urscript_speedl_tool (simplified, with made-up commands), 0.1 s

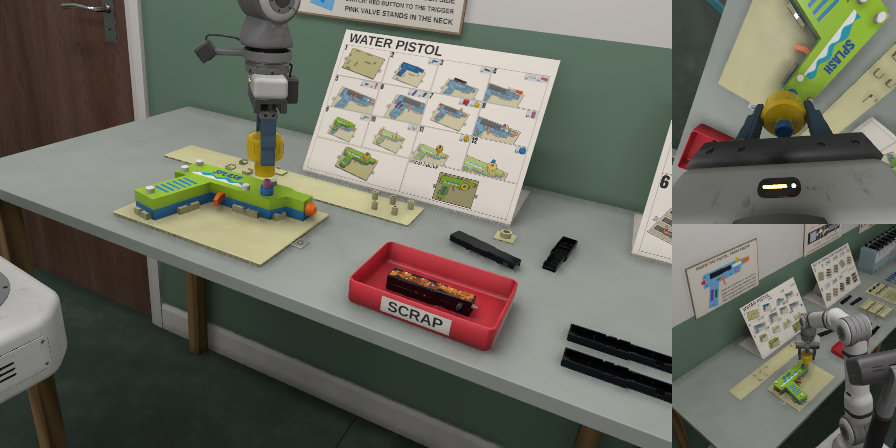R -88 283 814, 0 100 -1, -22 1 98, 56. Base. Camera 397, 3 44 90, 100 -8 0

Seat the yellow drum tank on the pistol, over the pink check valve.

speedl(in_tool([-0.008, 0.023, 0.088, 0.00, 0.00, 0.00]), a=5)
rq_move(154)
set_base([0.000, 0.000, 0.00])
